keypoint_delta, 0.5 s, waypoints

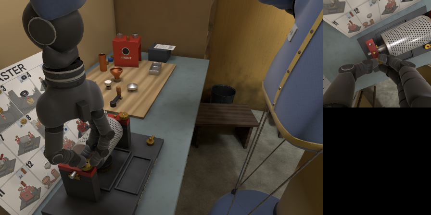R -151 341 327, -1 100 1, 69 0 72, 0, tips 0 -8 173, 15 11 177, -15 15 177. Camera 1293, 1 55 84, 100 -3 0

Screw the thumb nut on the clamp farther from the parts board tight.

R503502501495499515507499481t500521488i500481490m500480491
